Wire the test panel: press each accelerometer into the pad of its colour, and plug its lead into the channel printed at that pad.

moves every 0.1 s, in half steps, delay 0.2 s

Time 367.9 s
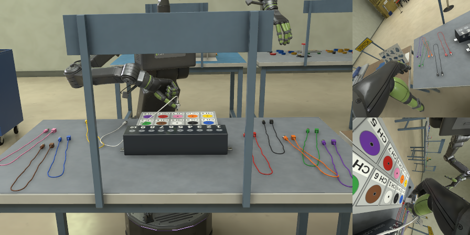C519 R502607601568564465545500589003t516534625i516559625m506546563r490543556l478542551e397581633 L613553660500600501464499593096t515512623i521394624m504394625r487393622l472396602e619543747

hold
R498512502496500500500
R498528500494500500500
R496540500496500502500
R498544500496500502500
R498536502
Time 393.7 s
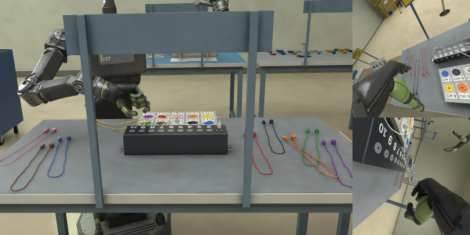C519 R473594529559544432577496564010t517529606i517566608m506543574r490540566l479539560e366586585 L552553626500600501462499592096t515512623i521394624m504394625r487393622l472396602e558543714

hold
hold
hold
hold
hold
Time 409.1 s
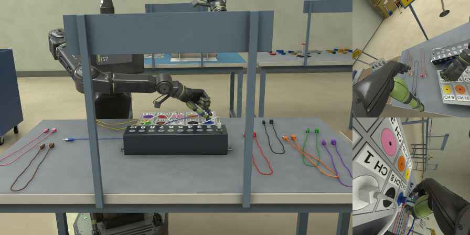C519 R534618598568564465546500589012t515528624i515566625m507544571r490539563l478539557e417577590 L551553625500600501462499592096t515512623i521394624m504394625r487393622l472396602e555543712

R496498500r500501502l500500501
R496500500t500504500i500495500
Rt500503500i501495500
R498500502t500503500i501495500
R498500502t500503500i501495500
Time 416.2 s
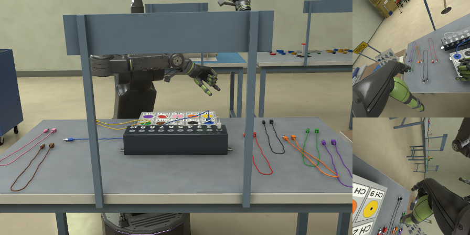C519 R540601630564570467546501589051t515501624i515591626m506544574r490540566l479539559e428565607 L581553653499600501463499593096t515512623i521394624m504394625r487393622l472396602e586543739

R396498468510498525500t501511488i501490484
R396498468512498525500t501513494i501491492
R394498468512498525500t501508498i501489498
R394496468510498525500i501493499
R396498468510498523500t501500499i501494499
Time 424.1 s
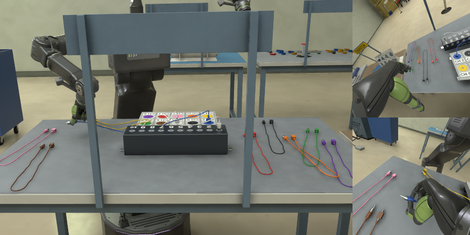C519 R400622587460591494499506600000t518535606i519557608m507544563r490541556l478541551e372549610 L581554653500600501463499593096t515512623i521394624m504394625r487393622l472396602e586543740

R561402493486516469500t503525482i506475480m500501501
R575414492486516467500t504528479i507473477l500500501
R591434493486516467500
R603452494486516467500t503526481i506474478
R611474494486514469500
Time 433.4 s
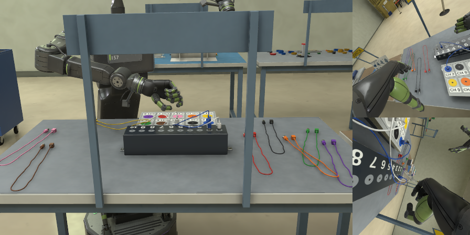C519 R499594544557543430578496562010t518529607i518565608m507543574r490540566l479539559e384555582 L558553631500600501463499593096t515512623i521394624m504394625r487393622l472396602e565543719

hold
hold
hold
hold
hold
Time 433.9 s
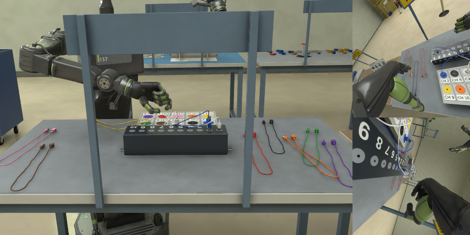C519 R492594537557542430578497562010t518529607i518565608m507543574r490540566l479539559e377553574 L551553625500600501462499593096t515512623i521394624m504394625r487393622l472396602e556543713

hold
hold
hold
hold
hold
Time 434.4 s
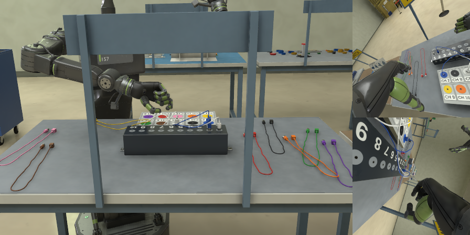C519 R493594537557543430578497562010t518529607i518565608m507543574r490540566l479539559e377554574 L551553625500600501462499593096t515512623i521394624m504394625r487393622l472396602e557543712

Ri500500501
Rt501496506i499506508
Rt500484515i497519516
Rt501470517i498533515
Rt498466510i499532507
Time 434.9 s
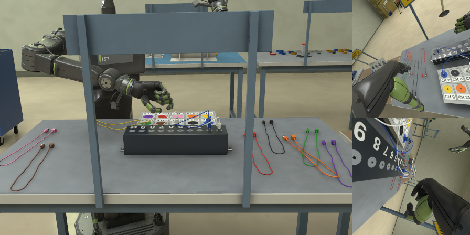C519 R493594537557542430578497562011t517529607i517565609m507543574r490540566l479539559e377554574 L552554626499600501462499593096t515512623i521394624m504394625r487393622l472396602e557543712

Rt498474502i501520500
Rt497487498
hold
hold
R471498508510502503500t500508501i500496501
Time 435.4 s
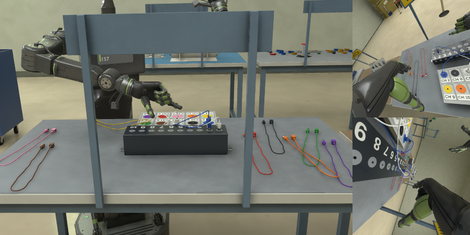C519 R493594537557542430578497562070t516489623i515605624m507543574r490540566l479539559e377554574 L552554626500600501462499593096t515512623i521394624m504394625r487393622l472396602e557543712

R443498514521506508500t500517501i500488501
R414496518531508514500t500516501i500488501
R394496522541508517500t499513500i499492499
R384498523547510518500t499514500i499491499
R380500525549510520500t500514500i500489500
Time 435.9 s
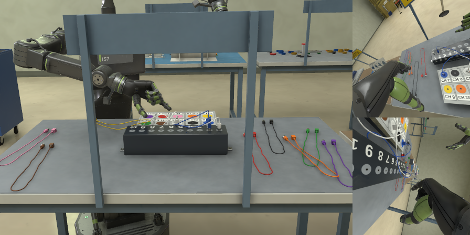C519 R485594539553552433580494559054t515500624i516595626m507543574r490540566l479539559e368549575 L552554625499600501462499593096t515512623i521394624m504394625r487393622l472396602e557543712

R380498523549510520500t500513500i500488500
R380498523549510520500t500510500i500488500
R378500521548510522500t500508500i500488500
R378500521550510522500t500508500i500488500
R378502521551510520500t501511497i501487497m500500499r500500499l500501499
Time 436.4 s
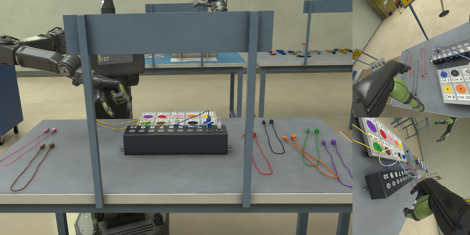C519 R453596546537583458587485546027t515519624i515579625m507543574r490540566l479539559e345547581 L552553626500600501462499593096t515512623i521394624m504394625r487393622l472396602e557543712

R378504521549510520500t500502500i500496500m499500500r500500501l501500500
R376504519548512522500t501513496i502485496m500500499r500500499l500500499
R380506519548512522500t503528488i505471487m500500497r500500497l500500498
R382514519551510520500t501505499i501494499m500501500r500500499l500501500
R386528517553510520500t499488504i497514504m500500501r500500502l500500501
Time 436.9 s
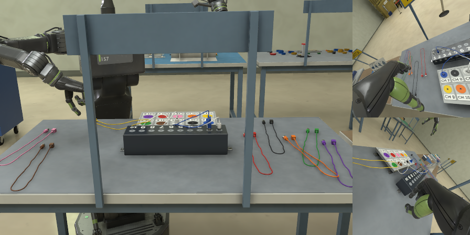C519 R417598553515599502595485528006t515531623i516562624m506543574r490540566l479539559e331546589 L552553626500600501462499593096t515512623i521394624m504394625r487393622l472396602e557543712

R403556513552510522500i497514504r500500502
R421584510552510522500m500500501
R439596507549510520500
R456594505539508517500e546538469
R474574504523506512500
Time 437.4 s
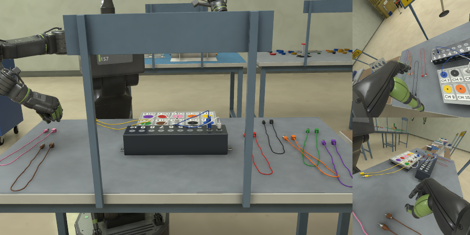C519 R389610559500588547599493513009t515529624i515564625m506543574r490540566l478539559e328551591 L551553626500600501462499593096t515512623i521394624m504394625r487393622l472396602e557543712

R488550503510502507500
R496524504
R500506504500500500500
hold
hold
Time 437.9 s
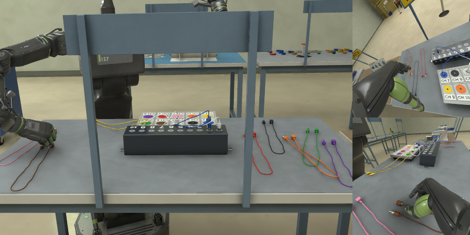C519 R382627560495577564600500508011t515528624i515565625m506544574r490540566l478539559e336559586 L551553625500600501462499593096t515512623i521394624m504394625r487393622l472396602e557543712

hold
hold
R498496500
R498496498
R500498500
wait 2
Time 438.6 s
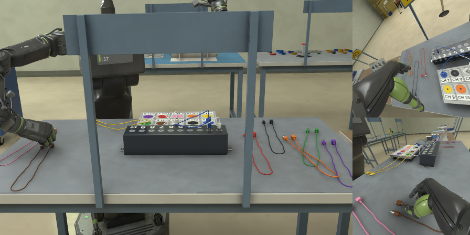C519 R382626560496577564600500507011t515528624i515565625m506544574r490540566l478539559e336559586 L551553625500600501462499593096t515512623i521394624m504394625r487393622l472396602e557543712

hold
R498510522500502500500
R497522542500504500500
R494532548500504500500
R495534542500504500500
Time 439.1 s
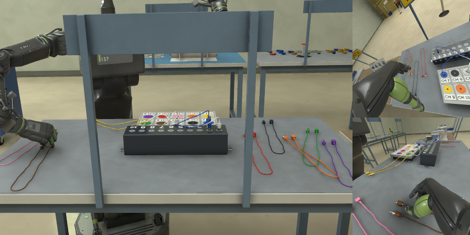C519 R382628563496577564600500506011t515528624i515565625m506544574r490540566l478539559e335559587 L552553625500600501462499593096t515512623i521394624m504394625r487393622l472396602e557543712

R498530526
R499522510
R500512502
hold
R500502504
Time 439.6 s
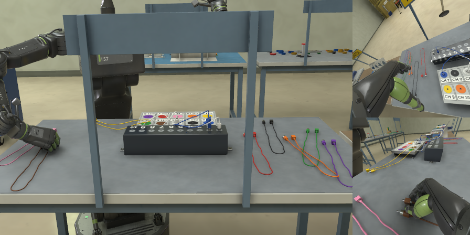C519 R382636570497576564600500504011t516528624i515565625m506544574r490540566l478539559e331561591 L551553625500600501462499593096t515512623i521394624m504394625r487393622l472396602e557543712

Ri500501501
Rt498506500i500497501
R500500504t499506500
R500498504i501495500
Rt499506500i501493500
R498498502t499506500i501493500
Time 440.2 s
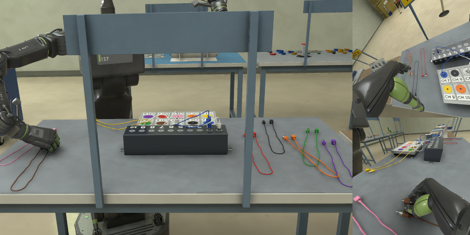C519 R382636570497577564600500504007t516531625i515562626m506544574r490540566l478539559e331561591 L551553625500600501462499593096t515512623i521394624m504394625r487393622l472396602e557543712

Rt500505498i501495498
Rt501514495i502486494m500500497r500500498l501500498
Rt502522491i504479490r500500497
Rt501514495i502487495m500500497l501501497
R500496502t500511496i500490496m500500497r500500497
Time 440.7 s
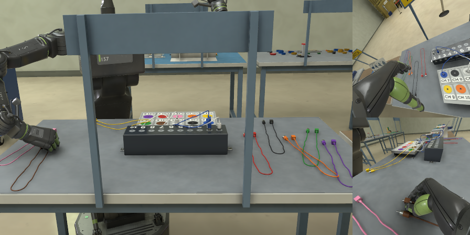C519 R382636570497577564600500504003t516533625i516559626m506544574r490540565l478539559e331561591 L551553625500600501462499593096t515512623i521394624m504394625r487393622l472396602e557543712

R502478502498500500500t501510497m500500497r500500497l501501498
R504452502496498498500m500500497l500500498
R517424509487492491500t502511497m500500497r500500497l500500498
R535404517475486484500
R547390520467482479500m500500497r500501497l500501498
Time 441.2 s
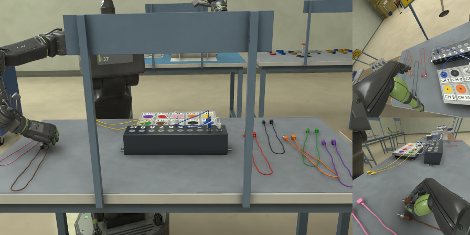C519 R382631570497577563600500505003t515534624i516559625m506544569r490540561l479540555e329559592 L551553625500600501462499593096t515512623i521394624m504394625r487393622l472396602e557543712

R552386522466480477500
R562394527464476475500m500500497l500501498
R576406530462476475500t502512496r500501499
R590428535462476475500t502515495i502487495m500501498
R601448538462476473500t503517494i503484494r499501499l500501499e519484481
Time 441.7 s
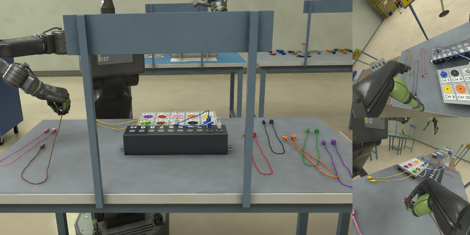C519 R398602575506594535595484527003t515534624i516559625m507544564r490541557l478541552e320549598 L551553626500600501462499593096t515512623i521394624m504394625r487393622l472396602e557543712

R611470541462476473500t502519493i503482493r499501499e530488470
R613488541464478475500t503521492i504480492e541492463
R615498543466480475500t502523491i504477490r500501499e555496456
R615500541466480475500
R615502541464478475500t503523491
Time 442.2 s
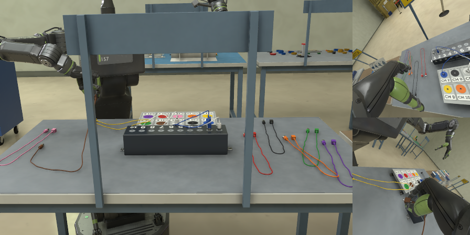C519 R428592583523597503582479554002t516535624i518559625m507545563r490542556l478542551e327546592 L552554625500600501462499593096t515512623i521394624m504394625r487393622l472396602e557543712

R613502539466478475500
R615502539466480475500
R615504539466480475500
R615506539464480475500
R612510535464480475500
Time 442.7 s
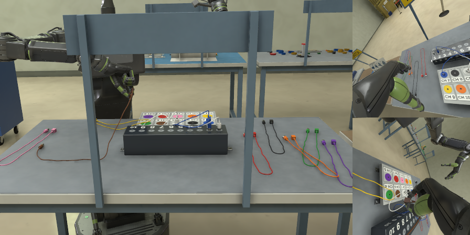C519 R460592593546587480564484575002t515535624i518559625m507545563r490543556l478542551e348545580 L552553625500600501462499593096t515512623i521394624m504394625r487393622l472396602e557543712

R588538527464480475500t505523491
R557570518466480477500
R525574510477486484500e536546499
R506558502489494491500e514538499
R498532500t504521492i501479491e504524500
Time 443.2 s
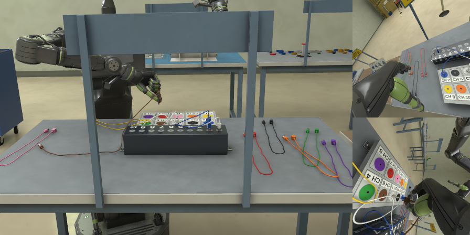C519 R485601600567566466546499589002t516535624i518559625m507545563r490543556l478542551e373547574 L552554626499600501462499593096t515512623i521394624m504394625r487393622l472396602e557543712

Rt504514495i500486494m500500499
R500498500t503510497i500490497
R498502502i501491497
Rt499510497
R498506502496500502500
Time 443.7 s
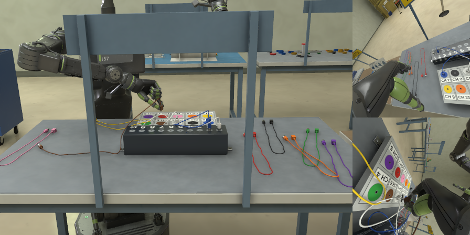C519 R485607600569564465545500589003t519534624i516559625m507545562r490543556l478542551e374552574 L552554626500600501462499593096t515512623i521394624m504394625r487393622l472396602e557543712

R500516504490500505500
R500528504487500507500
R500536504487500507500
R500536504490500505500
R498532504e506522502
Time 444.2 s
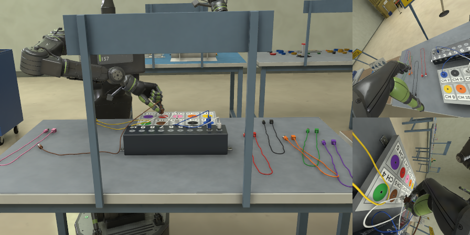C519 R486612600566564461545508589003t519534624i516559625m507545562r490543556l478542551e376556574 L552553626500600501462499593096t515512623i521394624m504394625r487393622l472396602e557543712

R496522502
R496514502
R498510500t498510497i502489497
R498510500
R498506502
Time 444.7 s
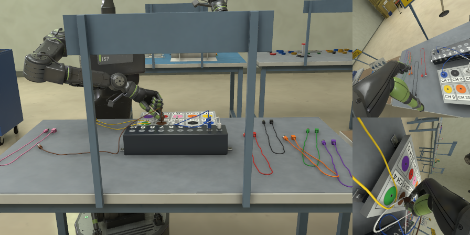C519 R486619601565563459545512589003t518534624i516559625m507545562r490543556l478542551e377562575 L552553626500600501462499593096t515512623i521394624m504394625r487393622l472396602e557543712

Ri502488496
hold
hold
hold
Ri502489496
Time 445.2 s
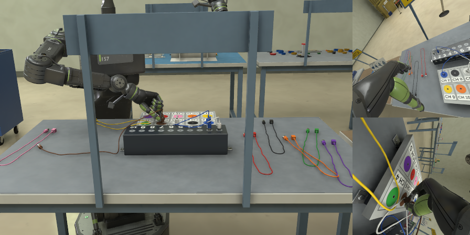C519 R486620601565564459545512589003t517534624i516559626m507545562r490543556l478542551e377564576 L552553626500600501462499593096t515512623i521394624m504394625r487393622l472396602e557543712

R496498500
hold
hold
hold
R496500500
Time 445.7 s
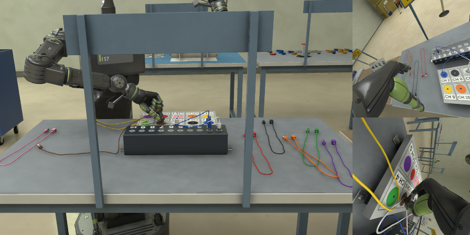C519 R486620601565564459545512589003t517534624i516559625m507545562r490543556l478542551e377564575 L552554626500600501462499593096t515512623i521394624m504394625r487393622l472396602e557543712

R496502500
R496504500t499510497i502488496
R498506500t499512496i502485495m500500501
Rt499515495i502483494
Rt500517494i503481493
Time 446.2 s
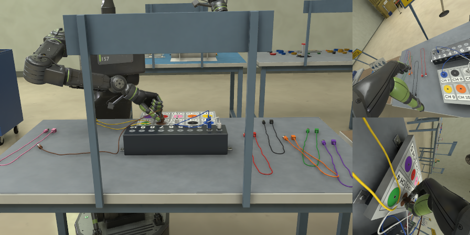C519 R486621601565563459545512589003t517534624i516560625m507545562r490543556l478542551e377564576 L552553626500600501462499593096t515512623i521394624m504394625r487393622l472396602e557543712

Rt500520493i504479491
Rt501522492i505476490
hold
Rt500511496i502488496
R498498500t500499500i501500500
